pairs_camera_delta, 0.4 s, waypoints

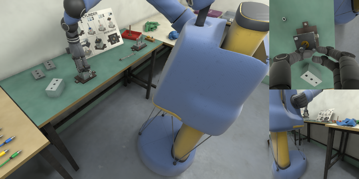R -322 -121 876, -5 72 69, 63 56 -54, 3, tips 0 -16 159, 15 16 161, -15 4 156. Base. Camera 1420, 4 -72 -69

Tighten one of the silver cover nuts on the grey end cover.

position x=+5 y=+1 z=-3 rotation rx=+2.1 ry=-33.3 rz=-32.0 grip=+9 thumb thumb_x=+0 thumb_y=-3 thumb_z=+0 index index_x=+0 index_y=+2 index_z=+0 middle middle_x=+0 middle_y=+11 middle_z=+3 | base forward=+0 left=+0 turn_left=+0.0
